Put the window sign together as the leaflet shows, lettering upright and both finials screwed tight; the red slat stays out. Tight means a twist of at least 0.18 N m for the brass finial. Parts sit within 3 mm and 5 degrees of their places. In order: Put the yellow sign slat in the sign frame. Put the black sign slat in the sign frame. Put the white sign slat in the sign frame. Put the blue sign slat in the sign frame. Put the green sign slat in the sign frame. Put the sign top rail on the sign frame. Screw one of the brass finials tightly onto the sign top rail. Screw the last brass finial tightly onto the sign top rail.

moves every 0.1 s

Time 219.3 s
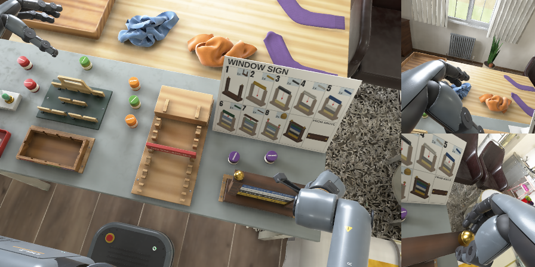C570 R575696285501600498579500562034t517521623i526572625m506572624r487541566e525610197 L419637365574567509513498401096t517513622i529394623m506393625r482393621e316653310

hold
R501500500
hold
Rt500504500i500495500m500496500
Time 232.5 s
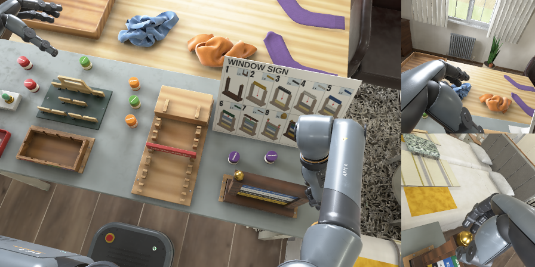C570 R576696285499600499550499413034t517521623i526572625m506572625r487540566e536617232 L419637365574567508513498401096t517513622i529394623m506393625r482393621e316653310

R500500500500449500500
R499499500500449501500
R498499500500449501500
R499500500500449501500e488493458
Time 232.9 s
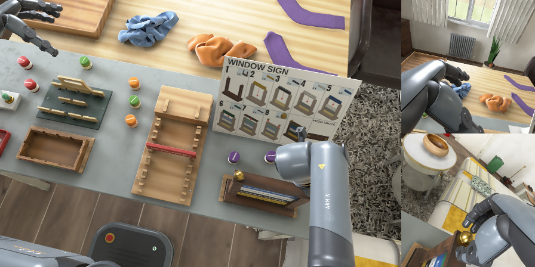C570 R575696285500600498596500473034t517521623i526572625m506572625r487540566e533612216 L419637365574567508513498401096t517513622i529394623m506393625r482393621e316653310

R499500499500448501500
R499501499501449501500
R500501498501454501500
R500500499501459501500
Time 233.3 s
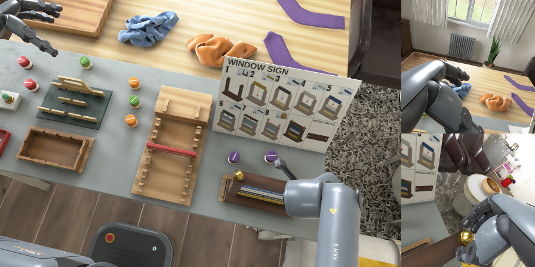C570 R575696285500600498590501544034t517521623i526572625m506572625r487540566e527609200 L419637365574567509513498401096t517513622i529394623m506393625r482393621e316653310

R501500499501468501500e492502484
R502500499501483500500
hold
hold
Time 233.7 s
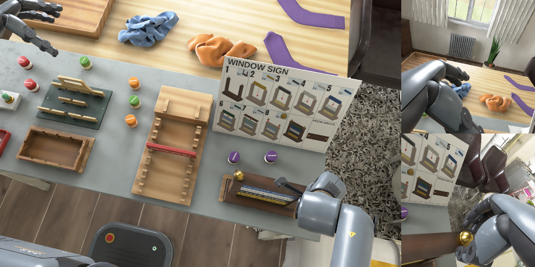C570 R575696285501600499578500563034t517521623i526572625m506572625r487540566e524610196 L419637365574567509513498401096t517513622i529394623m506393625r482393621e316653310

R500500500500501501500
hold
hold
R501500500500501500500t500504501i500496500m500495500
R501500500500502500500t500509501i499490500m500489500
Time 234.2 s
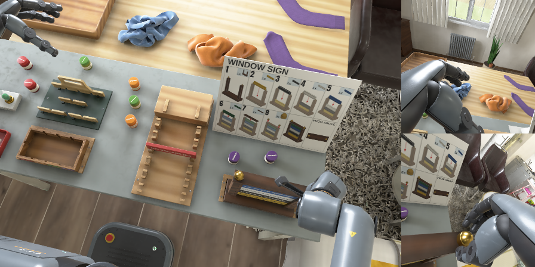C570 R575696285500600499578500562033t517522623i526571625m506571625r487540566e525610196 L419637365574567509513498401096t517513622i529394623m506393625r482393621e316653310

R501500499500503500500t500511500i499489500m500488500
R501500499500503500500t500505499i500498500m500497499
R501500500500504500500t501514496i500496498m500495497r500501498
R500500500500505500500t503526490i499490496m500490494r500500497
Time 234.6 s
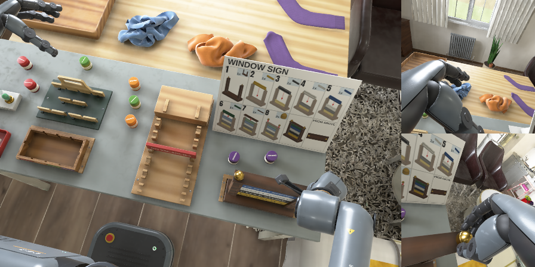C570 R575696285500600499581501558020t517528624i525565624m506563624r487540566e525610197 L418637365574567509513498401096t517513622i529394623m506393625r482393621e316653310

R500500500500508500500t504532487i499485495m500487494
R501499501500512500500i499486495r500500497
R501499500500521500500t504530488i499484495m500485494r500500497
R501499500500530499500
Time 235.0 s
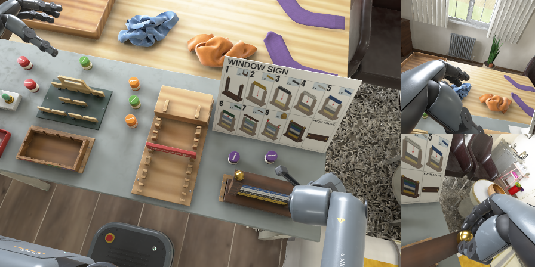C570 R575696285500600499591501541016t516531623i525564624m506563624r487540562e526609199 L419637365574567509513498401096t517513622i529394623m506393625r482393621e316653310

R502499501500539499500r500500497
R502499501500544499500
R501499501500547499500
R502499500499547499500m500486493r500501498
